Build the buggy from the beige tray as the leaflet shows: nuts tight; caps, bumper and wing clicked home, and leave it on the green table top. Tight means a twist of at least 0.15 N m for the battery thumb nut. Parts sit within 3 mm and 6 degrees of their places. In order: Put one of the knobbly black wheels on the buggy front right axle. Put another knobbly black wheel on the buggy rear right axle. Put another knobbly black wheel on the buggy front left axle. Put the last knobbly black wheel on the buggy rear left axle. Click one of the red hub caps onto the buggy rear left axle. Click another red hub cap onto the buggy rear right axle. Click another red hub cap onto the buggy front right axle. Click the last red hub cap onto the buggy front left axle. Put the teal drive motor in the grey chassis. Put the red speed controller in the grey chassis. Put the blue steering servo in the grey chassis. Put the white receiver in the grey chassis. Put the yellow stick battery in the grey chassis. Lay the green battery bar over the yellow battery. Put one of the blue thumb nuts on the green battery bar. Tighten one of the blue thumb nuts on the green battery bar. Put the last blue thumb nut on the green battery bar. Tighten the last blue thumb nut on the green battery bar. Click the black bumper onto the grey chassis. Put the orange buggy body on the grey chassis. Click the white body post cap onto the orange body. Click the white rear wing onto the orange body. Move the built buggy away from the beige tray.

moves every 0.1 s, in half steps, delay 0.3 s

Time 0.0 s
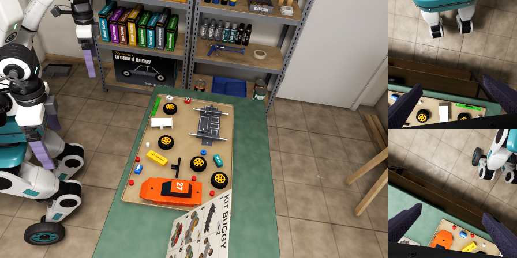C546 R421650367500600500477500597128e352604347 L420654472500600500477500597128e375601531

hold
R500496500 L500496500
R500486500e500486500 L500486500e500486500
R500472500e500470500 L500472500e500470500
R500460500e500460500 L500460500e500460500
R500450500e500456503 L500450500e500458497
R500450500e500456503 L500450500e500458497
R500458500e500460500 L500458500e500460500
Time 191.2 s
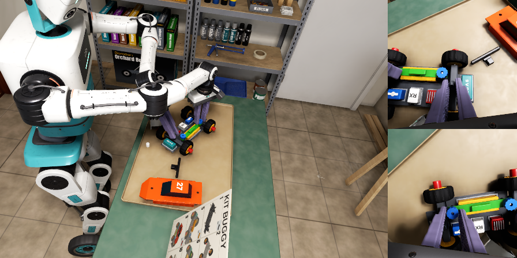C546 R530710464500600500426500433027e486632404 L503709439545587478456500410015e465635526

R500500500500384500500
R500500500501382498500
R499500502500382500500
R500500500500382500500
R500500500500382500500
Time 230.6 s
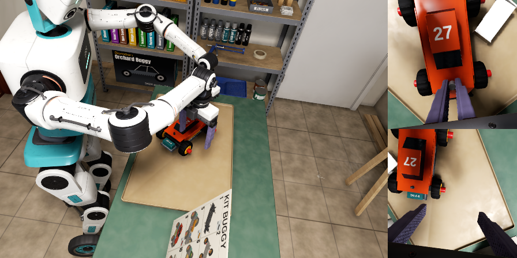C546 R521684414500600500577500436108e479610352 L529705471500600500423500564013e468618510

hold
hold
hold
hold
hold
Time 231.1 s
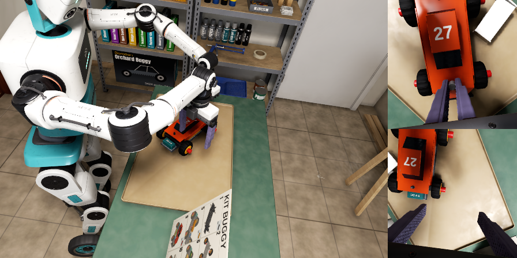C546 R521683414500600500577500436108e479610352 L530705471500600500423500564013e468618509

hold
hold
L500502500
L500508500500500500510
L499506502500500500507
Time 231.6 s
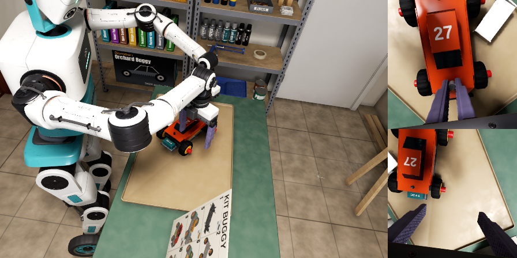C546 R521683414500600500577500436108e479610352 L530705471500600500423500564013e468618509

hold
hold
hold
hold
L498496499500500500540
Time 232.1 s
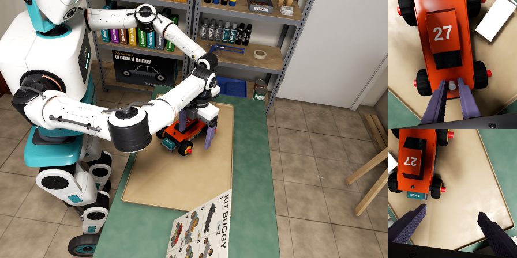C546 R521683414500600500577500436108e479610352 L530706471500600500423500564020e468618509

L496468499500498500540
L487442497500492500540
L458446492499476502540e486440527
L424466485499460502540
L401486482500446500540
L388498479500438500540
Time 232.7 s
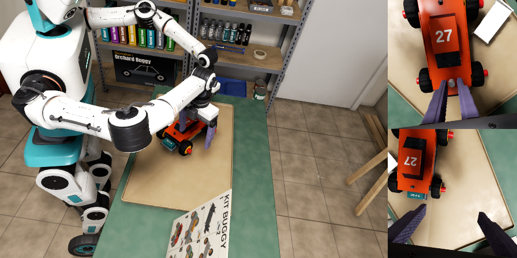C546 R521683414500600500577500436108e479610352 L528699471500600500421500562022e467614511

L383504480500436503500e472440516
L385508480500438503500e473444502
L409530483499450502500e485466490
L436552487499466502500
R502500501 L467568494500482503500
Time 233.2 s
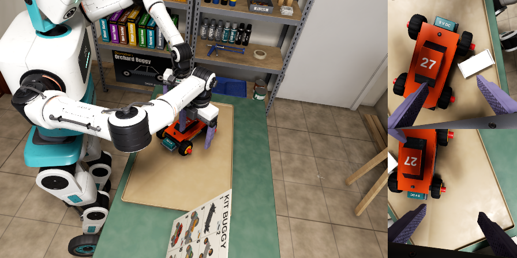C546 R521684414500600500577500436108e479610352 L502695466501600500401501516102e460595520

L490572497e523542488
L500546500e516534500
L500516500
L500500500
hold
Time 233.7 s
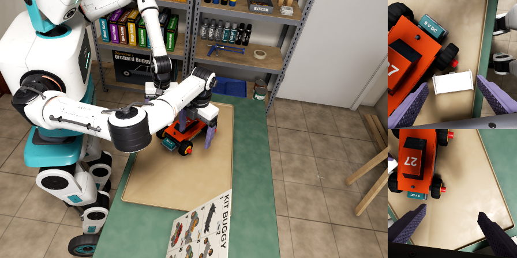C546 R521683414500600500577500436108e479610352 L487709463500600500401500488102e461595516

hold
hold
L500522500e509522505
L498544499e517544508
L498548499e514542501
L501538498e510534503
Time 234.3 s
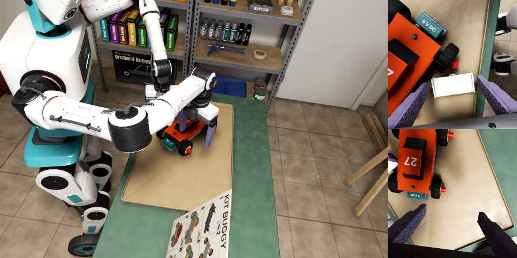C546 R521683414500600500577500436108e479610352 L487711463500600500401500488102e462599516

L501522498
L500506500
hold
hold
L500500500498498499460
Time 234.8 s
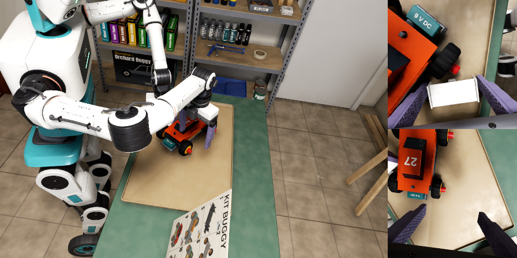C546 R521683414500600500577500436108e479610352 L487721463500600500401500488102e465607517

L500500500500498500460
L502500501500500500460
hold
L500500500500500500490
L500500500500500500490
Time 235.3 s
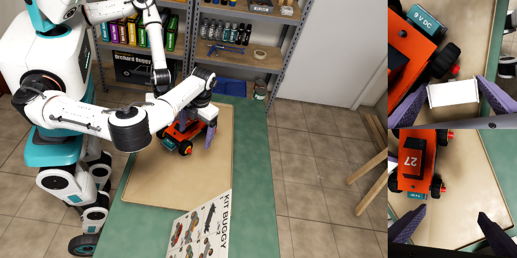C546 R521683414500600500577500436108e479610352 L487721463500600500401500488098e465606517

R502498491 L500494500500500500490
R509490448 L500462500
R514486409 L500428500500498500500
R513498410 L498412499500484500500
R510512436 L498414499500466500500
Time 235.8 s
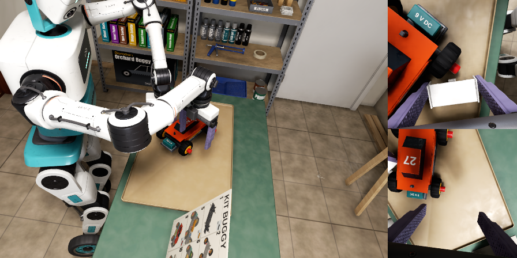C546 R522683412500600500577500436108e479610351 L487719463500600500401500488097e464606517

R507512469 L503428500500440500500
R502504491 L504446495500418503500e480456487
L511464483500408503500e487464469
L518476471500406500500
L524486460501406498500
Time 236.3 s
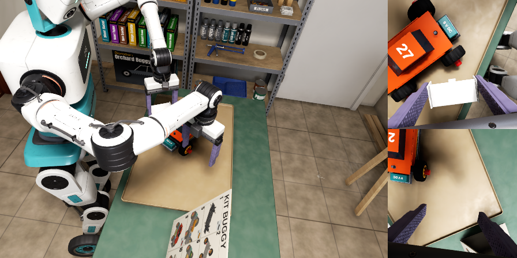C546 R525683395500600501577500436108e473612340 L487698462500600500411500454097e459593521

L527490457501408498500
L528492456500408500500
L528492456498406499500
L528492456498406499500e510516462
L528494456500406500500e519534477
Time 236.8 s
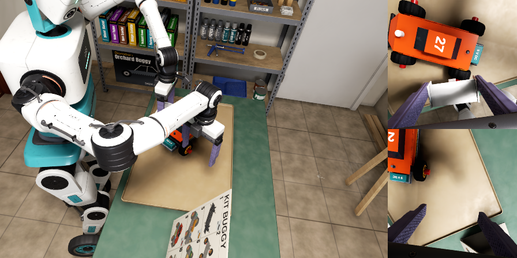C546 R525683395500600500577500436108e473612340 L493692453500600500480500402097e457587508

L528500459500412500500e522544482
L524510463501422498500e519544482
L514530476500446497500e518544487
L507546488498472499500e517542495
L503534497e512528502
